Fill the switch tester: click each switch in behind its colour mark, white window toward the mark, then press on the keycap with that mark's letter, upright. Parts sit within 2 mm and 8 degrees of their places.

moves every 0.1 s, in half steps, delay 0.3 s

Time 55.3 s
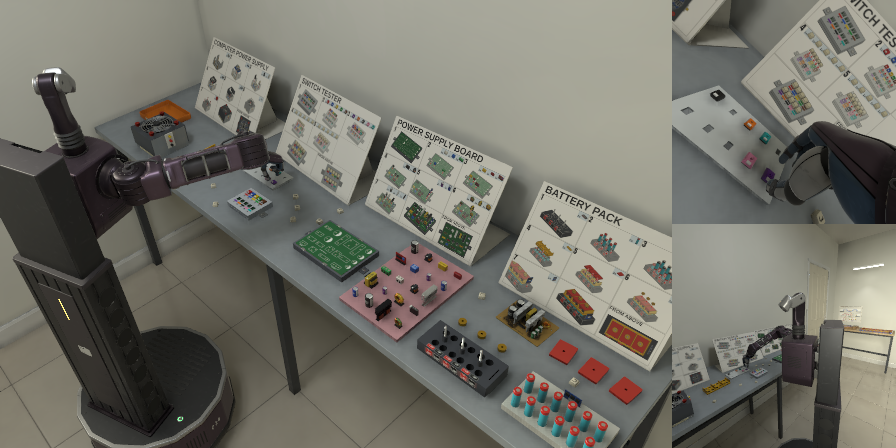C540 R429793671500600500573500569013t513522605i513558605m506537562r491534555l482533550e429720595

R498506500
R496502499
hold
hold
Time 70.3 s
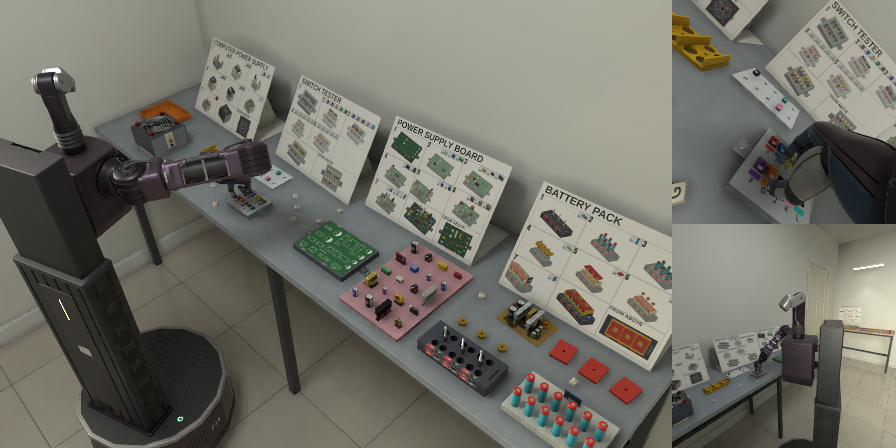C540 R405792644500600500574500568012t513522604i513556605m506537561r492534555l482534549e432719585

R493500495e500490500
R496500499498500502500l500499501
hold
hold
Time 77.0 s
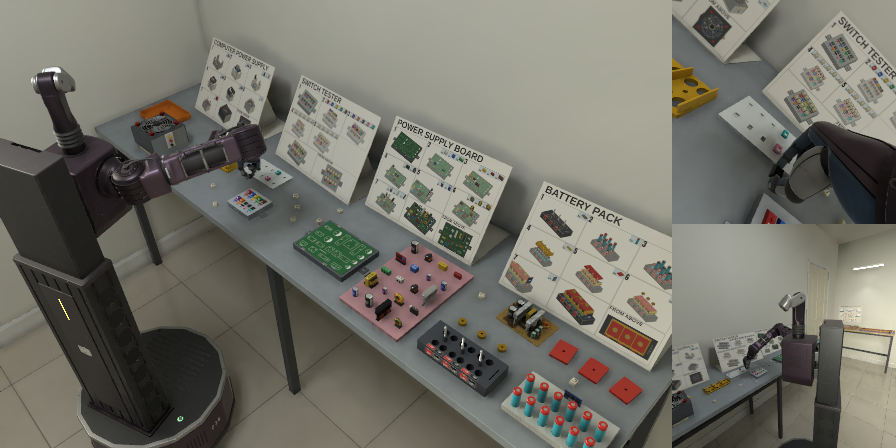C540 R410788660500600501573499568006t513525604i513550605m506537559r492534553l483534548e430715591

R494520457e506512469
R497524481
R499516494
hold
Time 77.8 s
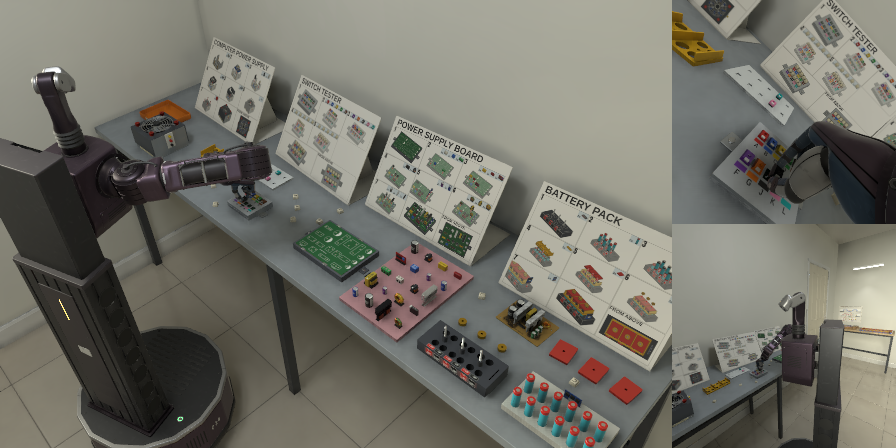C540 R409792641500600500573500568006t513525604i513550605m506537559r492534553l483534548e433719579

R500504502500502500500
R500510502500504500500
R500514502500506500500
R498514502
R498510500t501503499r500500499l500500499
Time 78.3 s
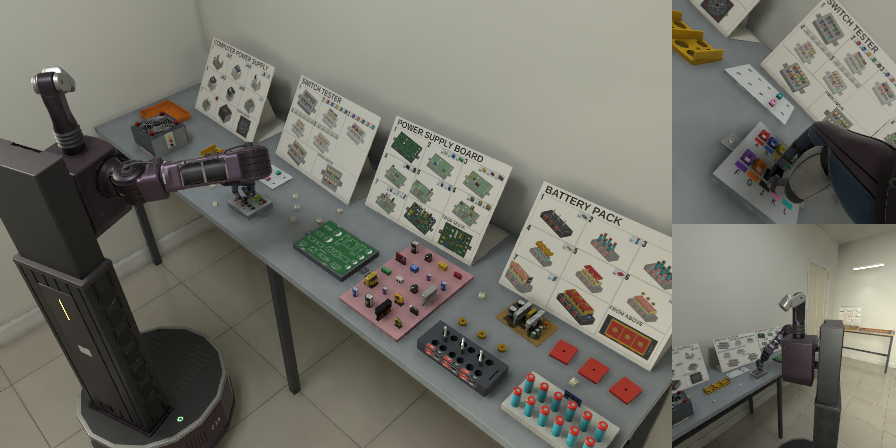C540 R409793641500600500574500567006t513525604i513550605m506537559r492534553l483534548e433719579

R498506500
R498504500t501502500i500499500
Rt500501500l500500501
Rt499499500i500501500r500500501
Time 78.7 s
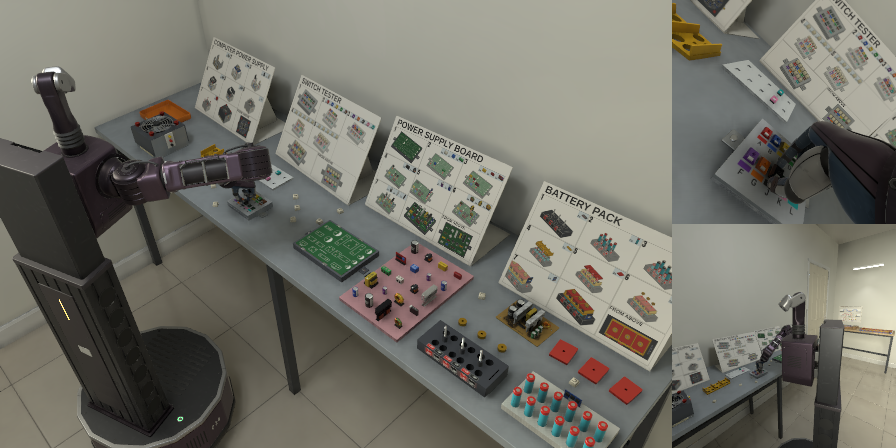C540 R409795641500600500575500566006t513525604i513550605m506537559r492534553l482534547e433720581

Rt500497500i500503500
Rt500497500
Rt500498500
Rt500501500
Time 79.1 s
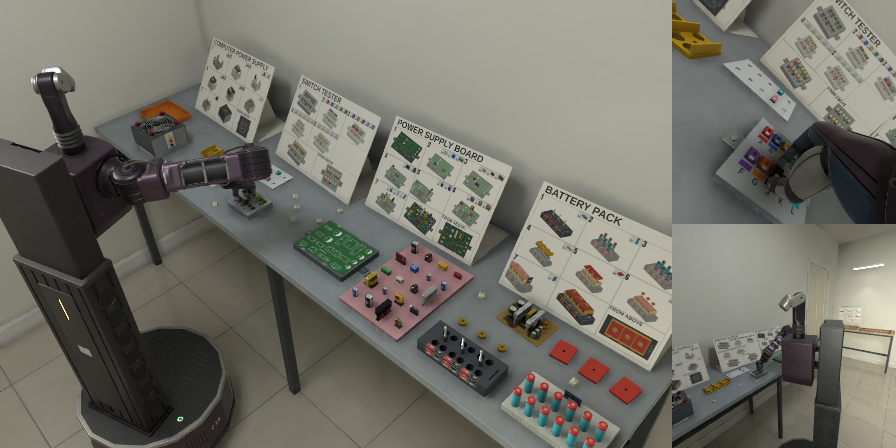C540 R409795641500600500575500566008t513523604i513551605m506537559r492534553l482534548e433721581

Rt500501500i499502500
R500496500
R500492500
R498486500i500503500m500500501
R496480499i500502500m500500502r500500501l500500501
R494476497498500502500r500500502
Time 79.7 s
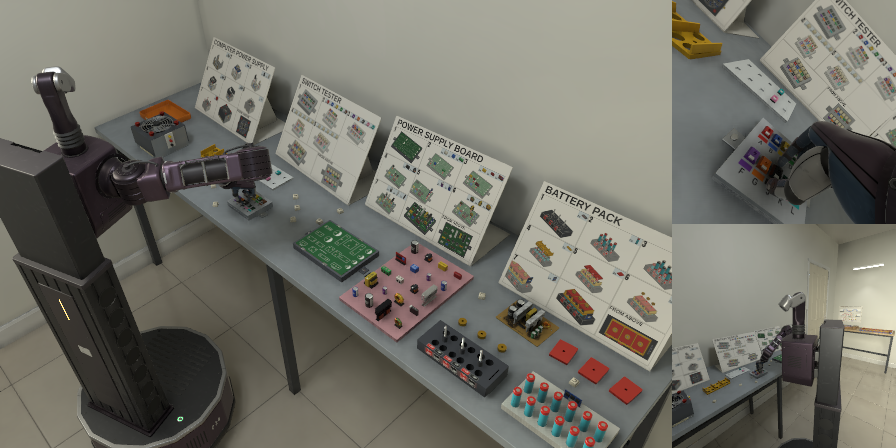C540 R409795641500600500575500566010t513523604i513553605m506537559r492534553l482534548e433721581

R491482493493500507500
R485488490488500512500m500500501
R485494490488500512500l500499501
R487496490490500511500
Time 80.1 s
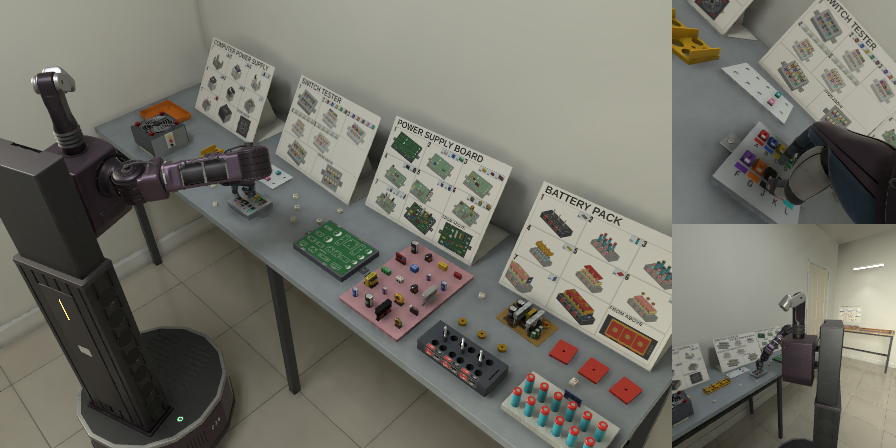C540 R409792641499600500575501566011t513523604i513555605m506537561r492534554l482534549e433719580

hold
R494500497497500504500
hold
hold
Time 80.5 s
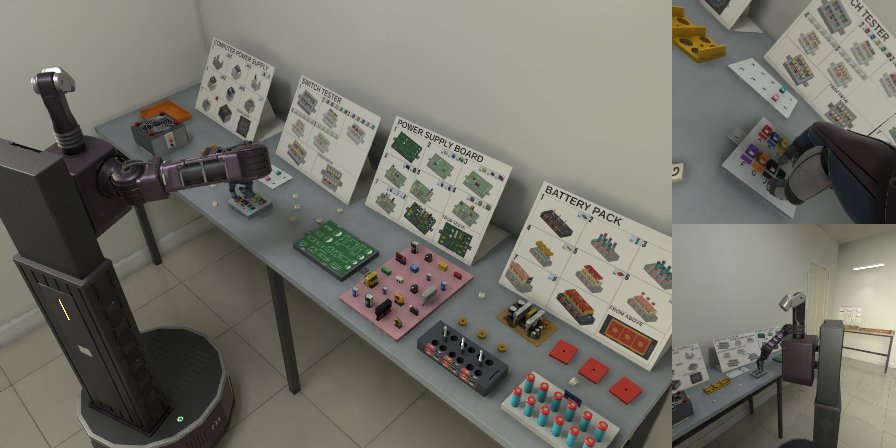C540 R406790638492599493575511566011t513523604i513556605m506537562r492534555l482533550e433717578

hold
hold
hold
R500500500
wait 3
R498502500
R498506502e499498504
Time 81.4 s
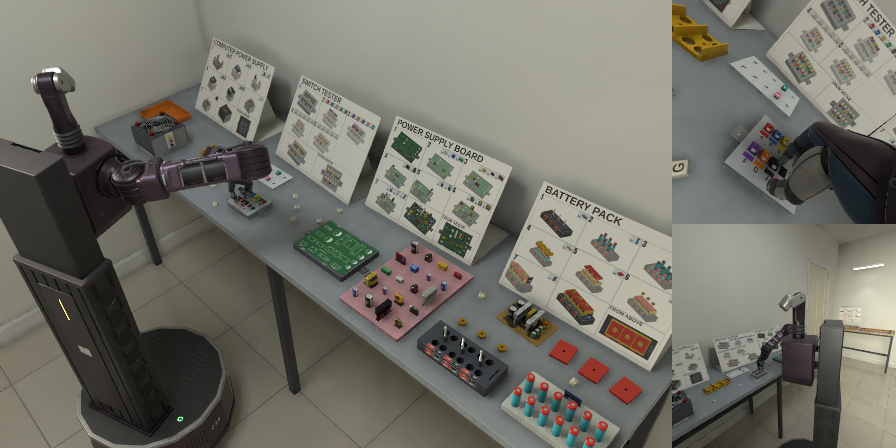C540 R406791638490599492574513565011t513523604i513556605m506537562r492534555l482533550e433717578

R500510502e497498510
R500514502
R498518500
R498518500
R496520497
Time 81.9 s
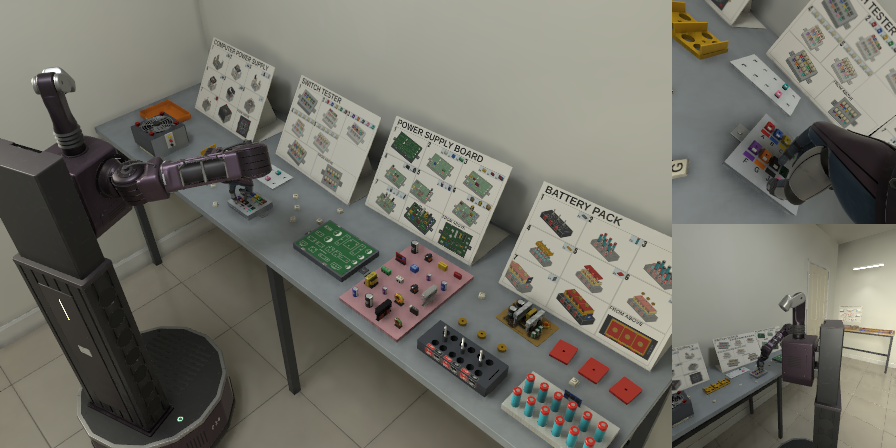C540 R406792638490599492574513566011t513523604i513556605m506537562r492534555l482533550e433717579

R496520497i500502501
hold
Ri500503501
Ri500504502
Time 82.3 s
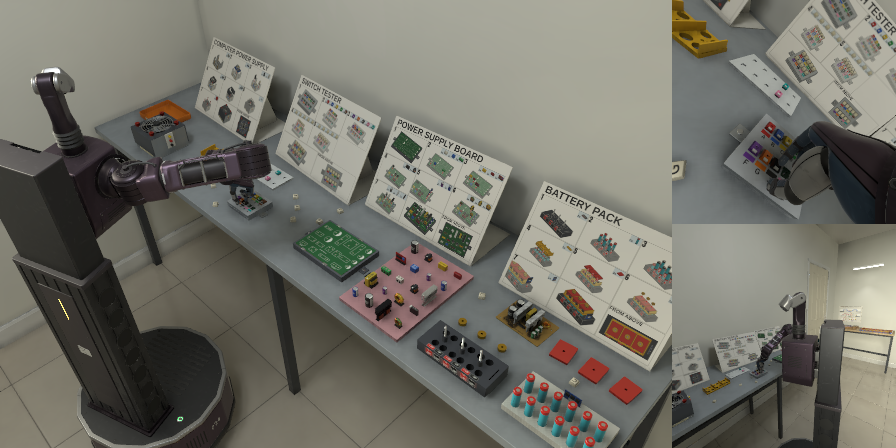C540 R407793639491599493575511566010t513523604i513554604m506537562r492534555l482533550e433718580

hold
Ri500505502
R496512499t500499500i500507502
R497498504i500508502
R507484523498498500500
R519470551501498496500i500507501
R531468579505498495500i500499499
R540480601507498493500i500496499e486484557
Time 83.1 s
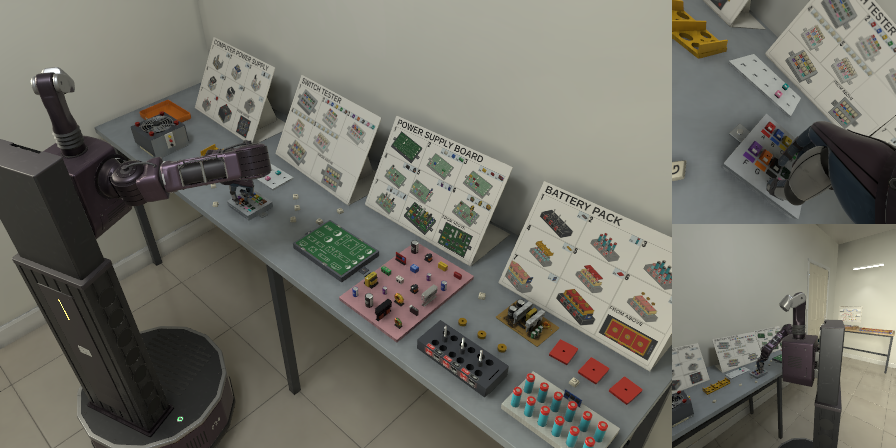C540 R407793639491599492575512566013t513522604i513559606m506537562r492534555l482533550e433717580

R549494614507496491500e483490566
R550498616507496491500e478498572
R544500603509498493500e479508562
R533502581507498493500e481508550
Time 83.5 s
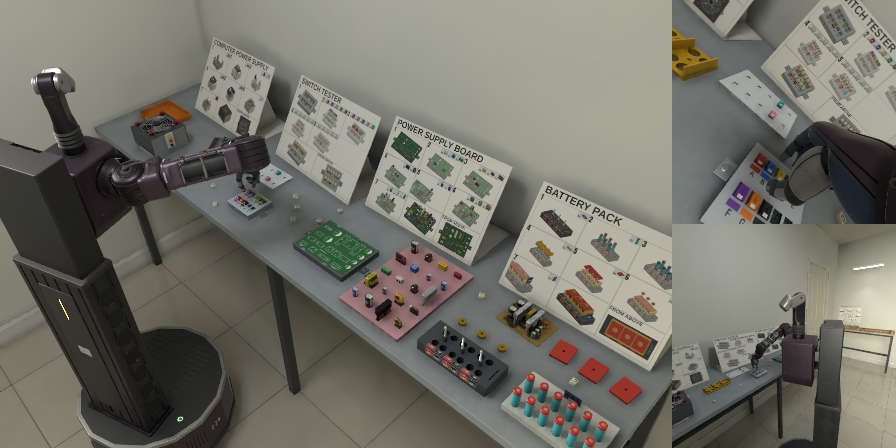C540 R414788655495600495574508567014t513522604i513559606m506537562r492534555l482533550e430714591

R521508553507498495500e485510538
R510516528e491514523
R505516511
R500510502
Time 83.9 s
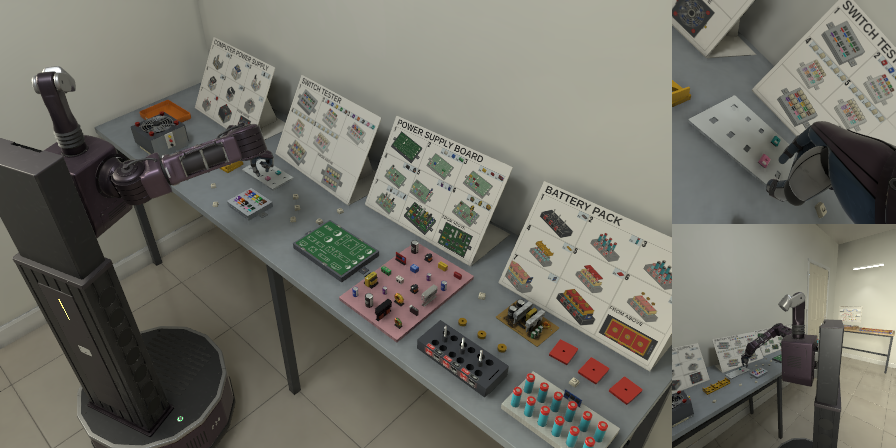C540 R422789674499600498573502569013t513522604i513558606m506537562r492534555l482533550e426715601

hold
hold
hold
R498504500
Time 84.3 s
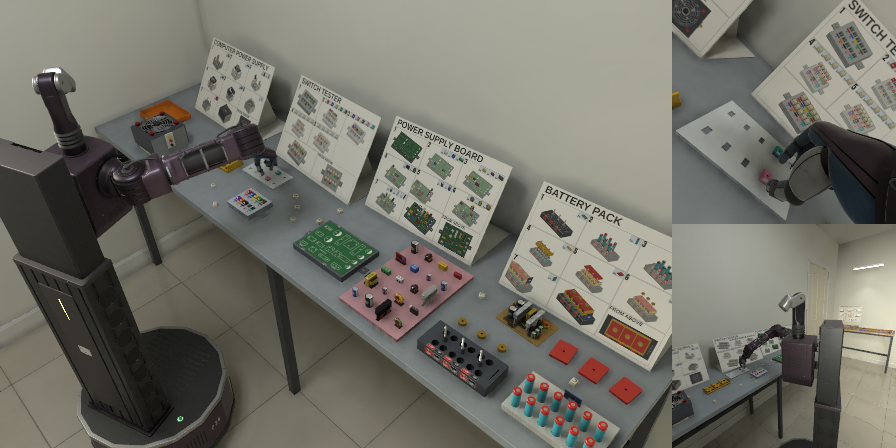C540 R423791677500600500573500569013t513522604i513558606m506537562r492534555l482533550e426717602

R498510500
R498518500
R496524499500502498500
R496524499
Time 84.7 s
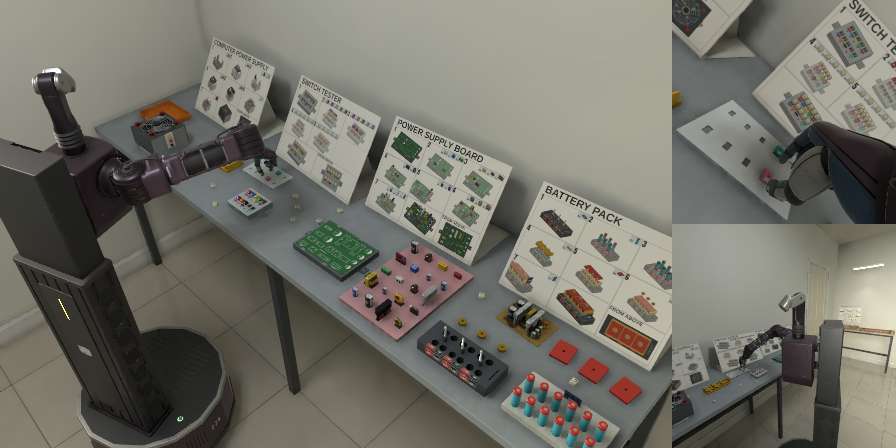C540 R423792677500600500573500569013t513522604i513558606m506537562r492534555l482533550e426718603

R496520499
R498512500500500500500
R498506498t500504500i500494500
R498502498
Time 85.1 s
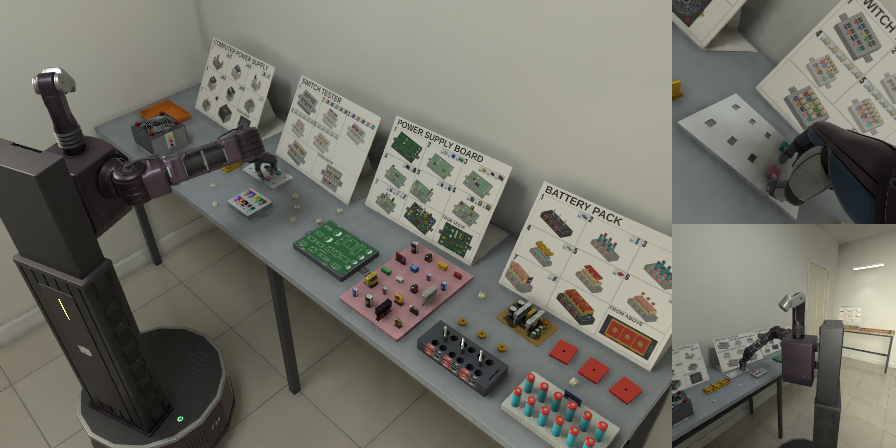C540 R423797677500600500573500568013t513522604i513558606m506537562r492534555l482533550e425721604

Rt500504500i500494500
Rt500504500i501494500
Rt500504500i501494500
Rt500501500i500497499
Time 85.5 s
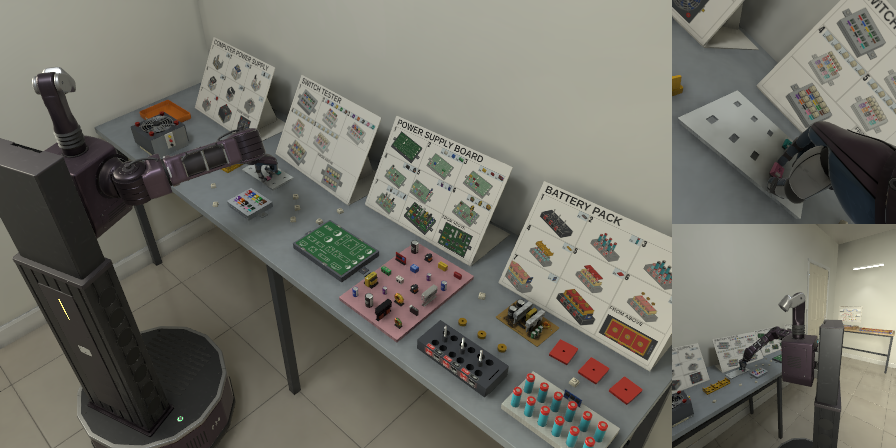C540 R423798677500600500573500568008t513525604i513553606m506537562r492534555l482533550e425721604

R498496500t500503499i500496498m500500499r500500499l501500499
R498486498m500500498r500500498l501501498
R495470491i500498499
R488452468t500503499r500500498
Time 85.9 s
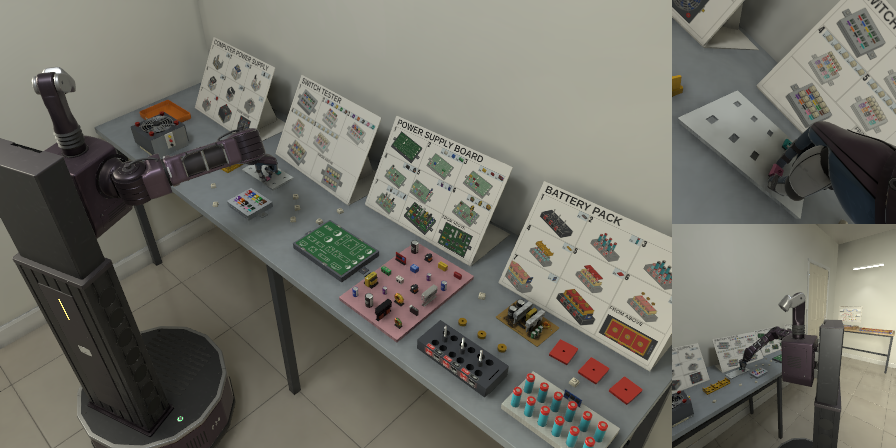C540 R423798677500600500573500568006t513525605i513550606m506537562r492534555l482533550e425721604

R482444441e522464445
R475458408e527470425
R468480384e526486415
R463496376e526504405
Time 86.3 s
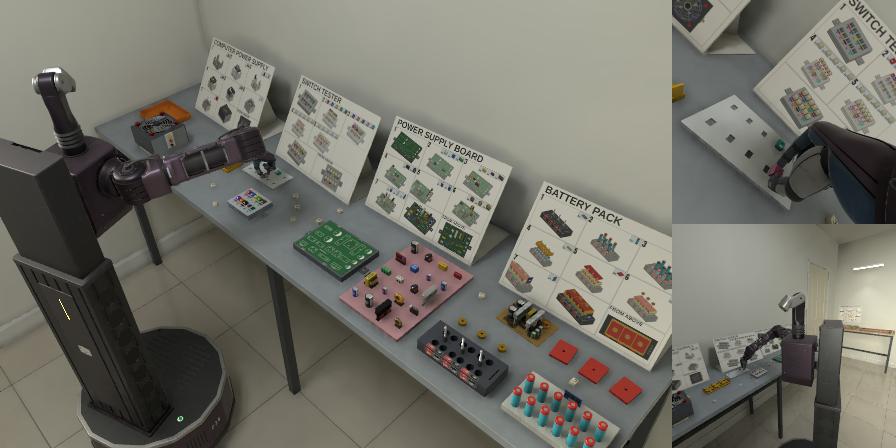C540 R422790671500600500573499568005t513526604i513550605m506537560r492534553l482534548e428717598

R463500376e519512406
R468504395e514516417
R475510420e509514437
R483520451e505512466
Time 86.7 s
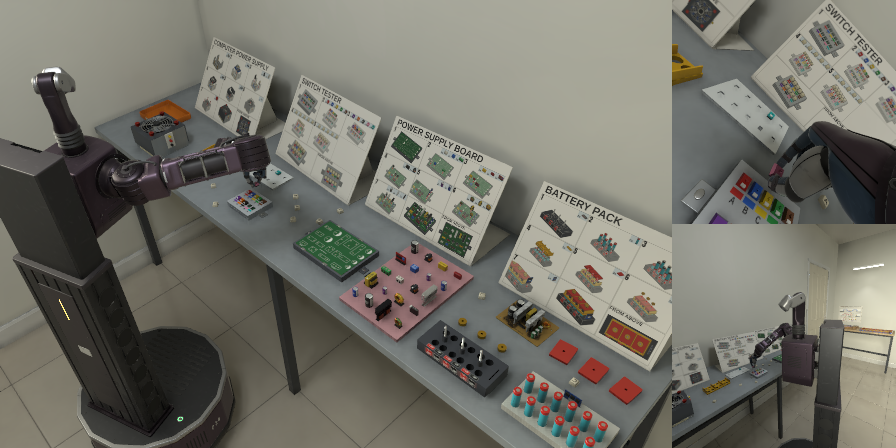C540 R416788651501600501573499568005t513526604i513550605m506537560r492534553l482534548e432715585

R491524479
R497518493
R498508500
hold
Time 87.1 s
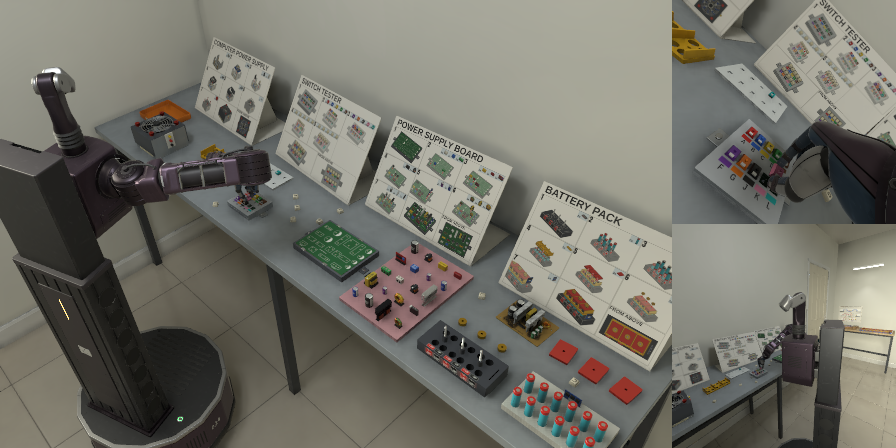C540 R412790637500600501573499568005t513526604i513550605m506537560r492534553l482534548e433718573

hold
R498502502
R498504502500502500500
R498510502
R498514500500502500500
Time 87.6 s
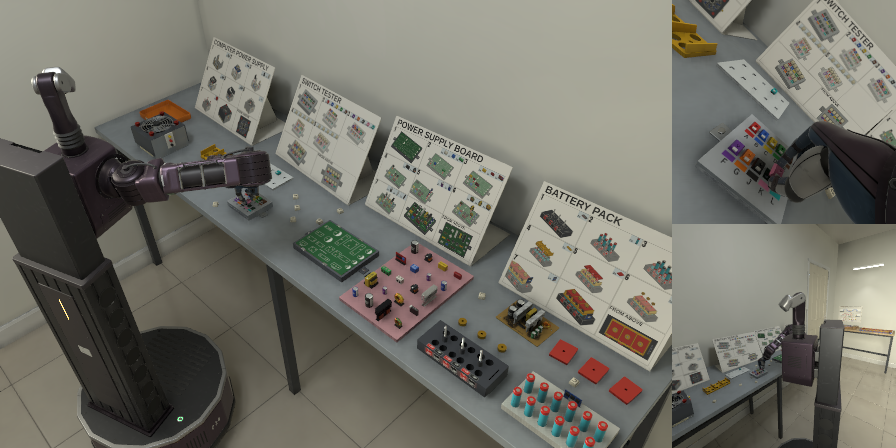C540 R412792637500600500573500568005t513526604i513550605m506537560r492534553l482534548e434719573

R498514500500502500500
R498512500
hold
R498502502m500500499l500500499
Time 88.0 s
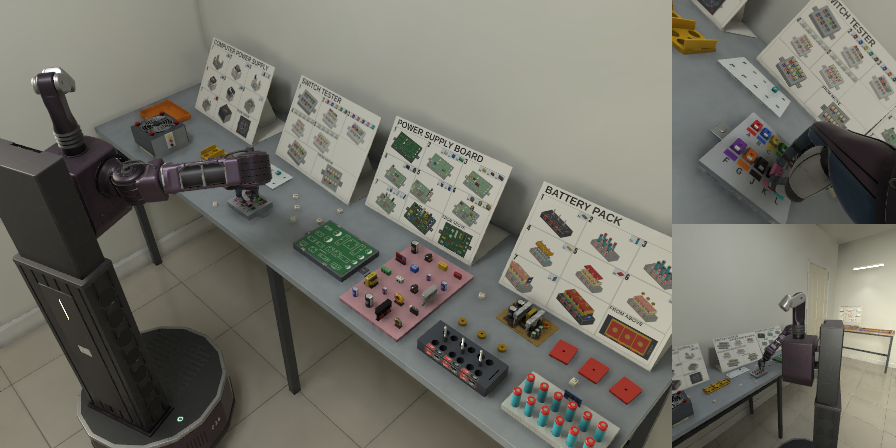C540 R412794637500600500574500567005t513526604i513550605m506537560r492534553l482534548e434720574

Rt500501500i500499500l500500499
R498500500t500499500i500501500m500500501l500500501
Rt500496500i500503500m500500501l500500501
Rt500497500
hold
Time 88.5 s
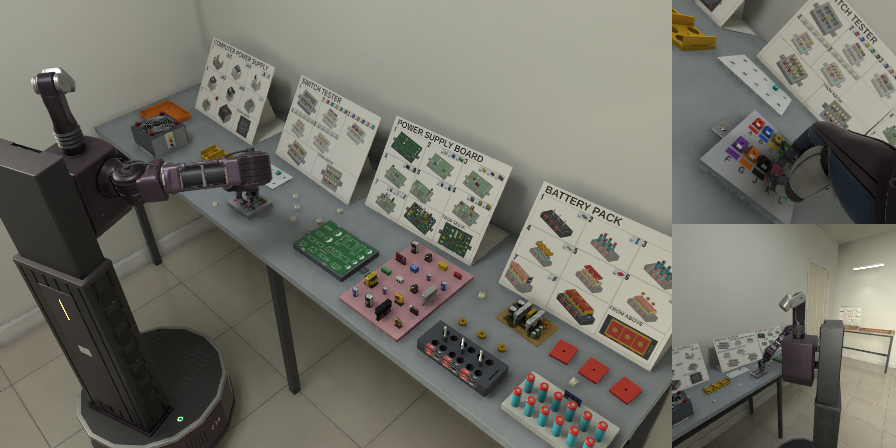C540 R412795637500600500574500567006t513526604i513551606m506537559r492534553l482534547e433721575

Ri499502500
hold
R498496500
R498492500i500501500
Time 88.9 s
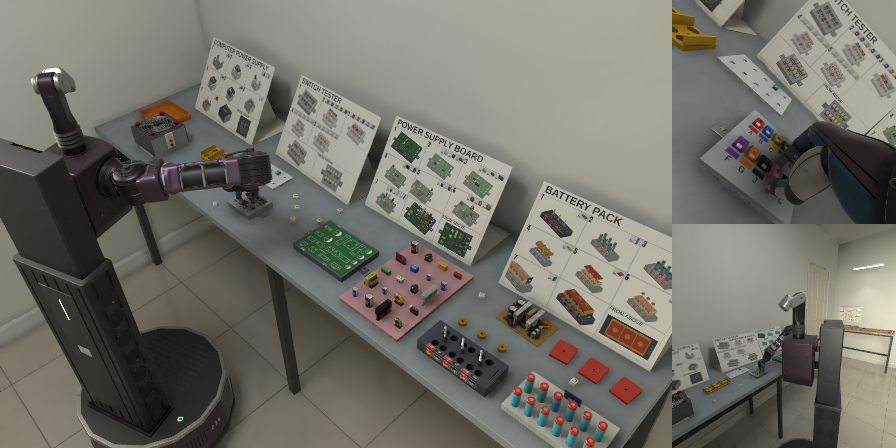C540 R412795637500600500574500567010t513523604i513554605m506537561r492534553l482534548e433721575

R498486502i500502500r500500501
R498480502m500500501r500500502l500500501
R496476499498500502500
R491482493493500507500r500500502
R488488488488500512500m500499501
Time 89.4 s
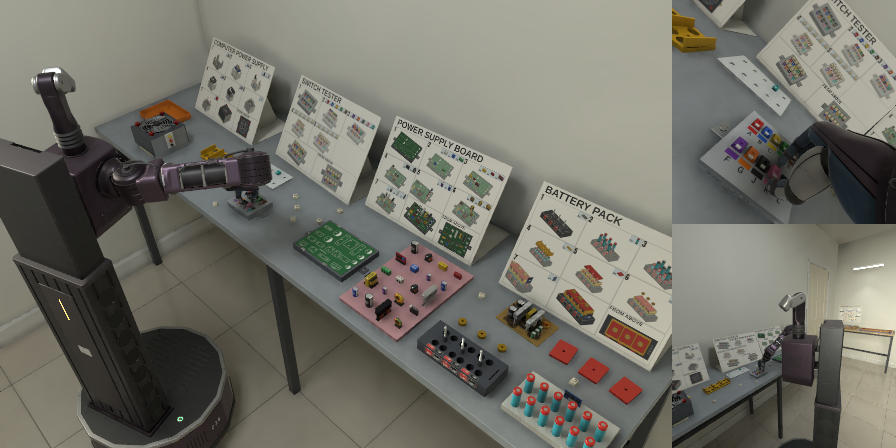C540 R412794637500600500574500567011t513522604i513555605m506537561r492534553l482534548e434720574

R486494488488500514500l500499501
R489496492490500511500
R493498495
R496500497498500502500
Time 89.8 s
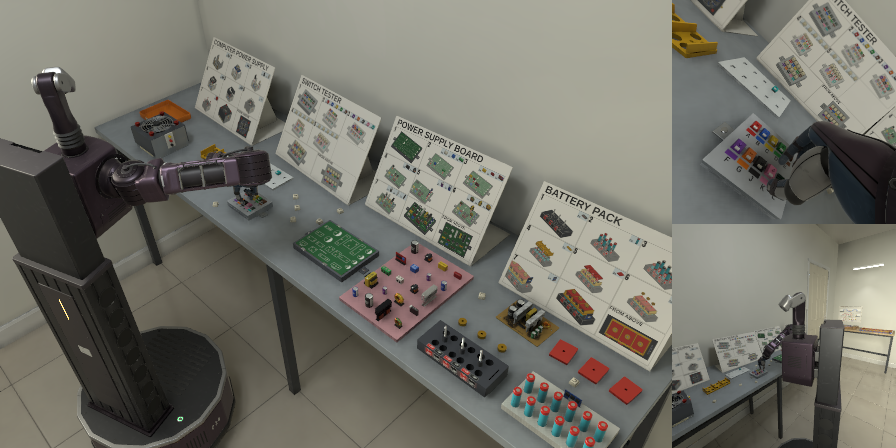C540 R411791636496600496574506567012t513522604i513556605m506537562r492534555l482534549e434718573

hold
hold
R498502502
R498506502
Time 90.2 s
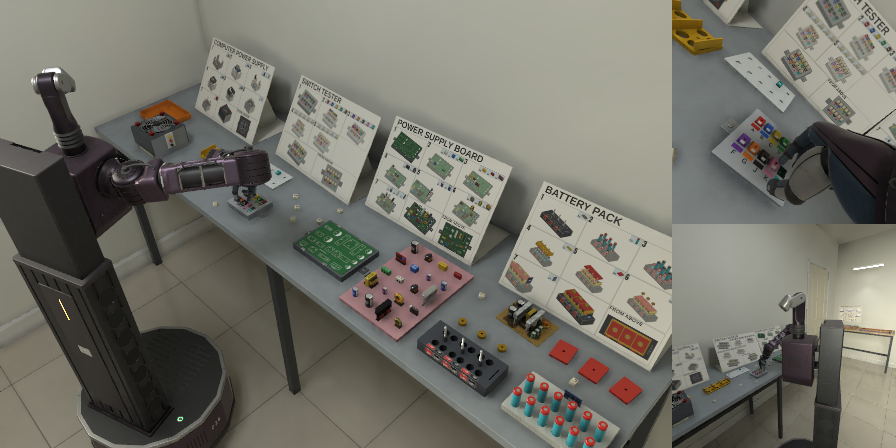C540 R409790635491599492574512567011t513522604i513556605m506536562r492534555l482533550e434717572

R498512502
R498516500
R498518500
R498518498498500502500
R498520498498500502500
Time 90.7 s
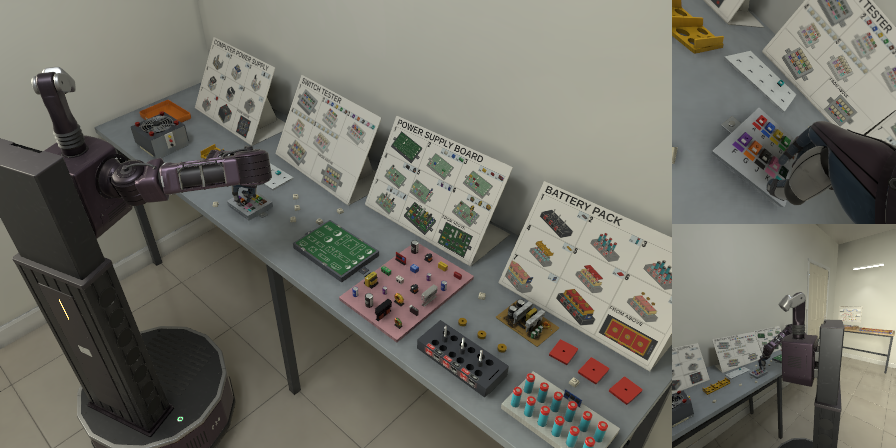C540 R409792635491599492574513567011t513522604i513556605m506536562r492534555l482533550e434718573

R496520497i500502501
R495520495i500503501
R495520495i500504502
Ri499505502
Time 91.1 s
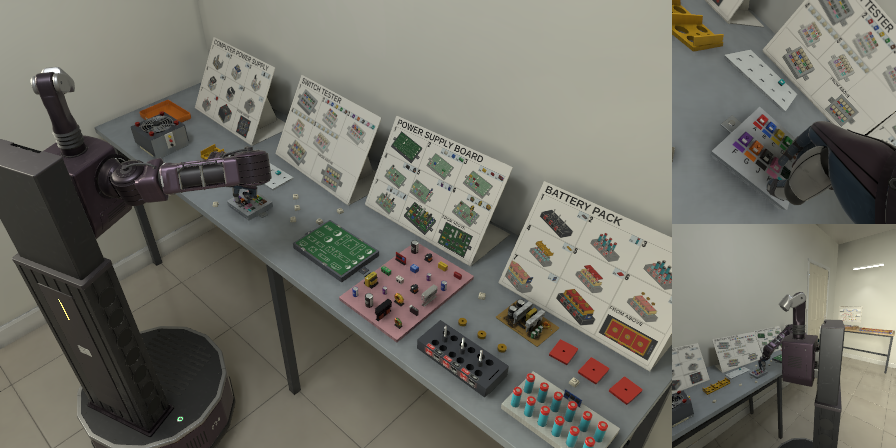C540 R410793635492599493574511567010t513522604i513553604m506536562r492534555l482533550e434719573

hold
Ri499507502
R496512497t500499500i499509502e499494506
R498500502e499490504
R505486521498500502500i500510502
R519472549500500498500
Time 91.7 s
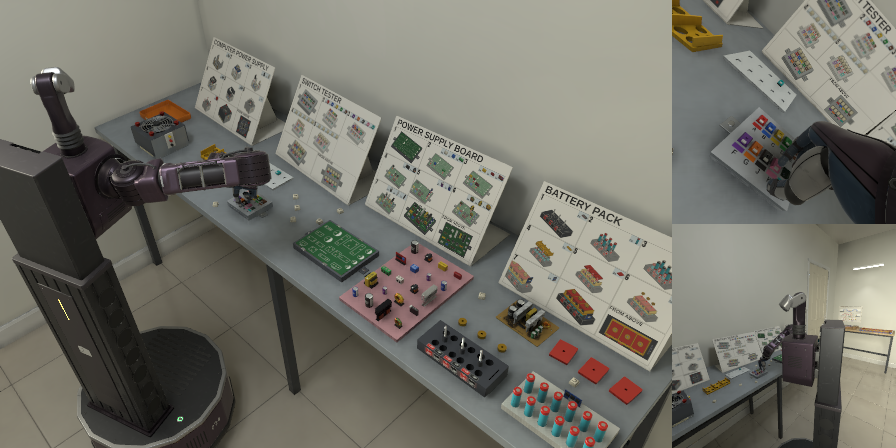C540 R410793635492599493574511567010t512522604i513553604m506536562r492534555l482533550e434718573

R531468577503498496500i500499500
R541482599505498495500i500495499m499500500e489482563
R549494614507498495500e483488578
R551498622507498493500
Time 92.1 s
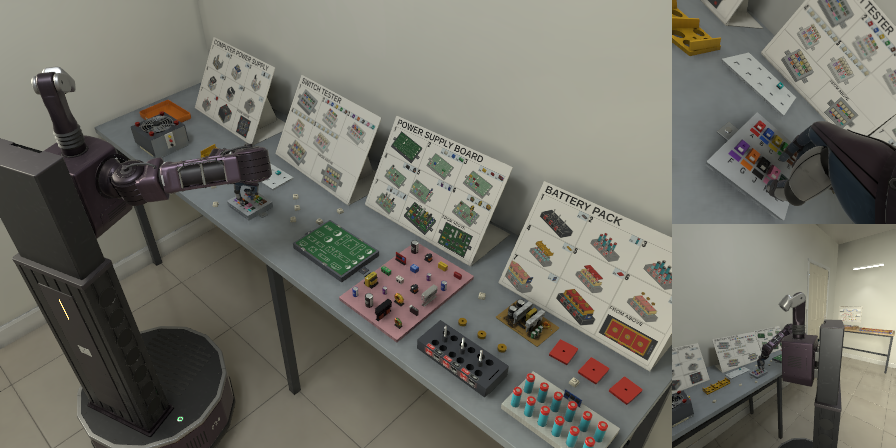C540 R412790641492599492574511567016t512521605i513563606m506536562r492534555l482533550e433716578

R550498620507498493500
R550498618507498491500
R544500605507498493500e472512573
R535502584507498495500e474510559
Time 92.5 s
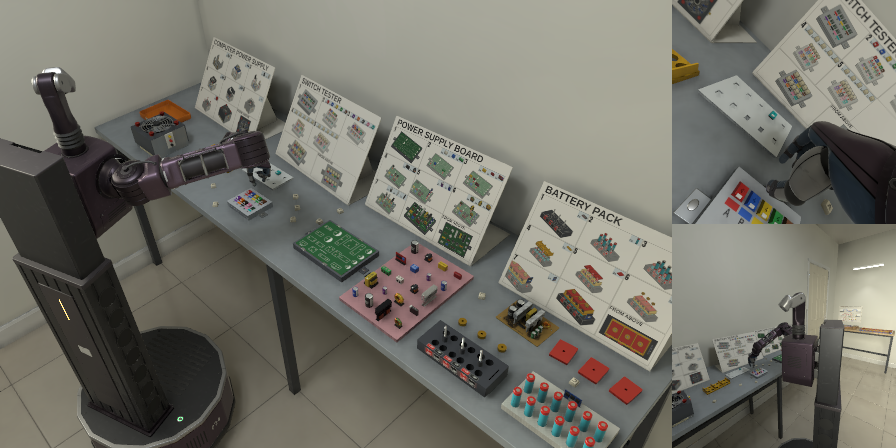C540 R422788663495600495573507568013t512521604i513558606m505536562r492534555l482533550e429714593

R523508554
R512518526503500496500
R505518509
hold
